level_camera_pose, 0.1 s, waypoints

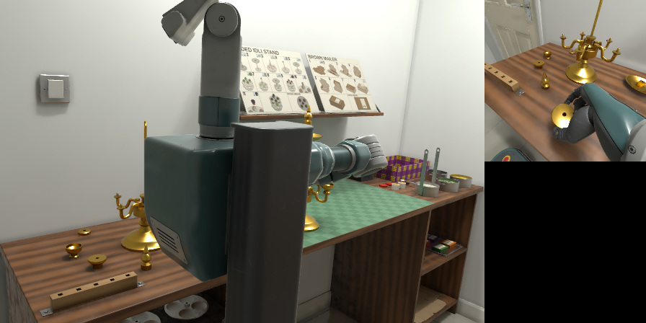R -103 478 1037, -32 86 -40, -80 -2 60, 34, tips 16 12 125, 14 78 125, 6 45 62, -10 42 56, -22 42 51. Base. Camera 534, 1 21 98, 100 -5 0
R474620509468586460420498560034t500500500i500500500m500500500r500500500l500500500 B500500500

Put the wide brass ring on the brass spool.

R473615511468586460420497559019t501525496i503477496r501500500l501499501
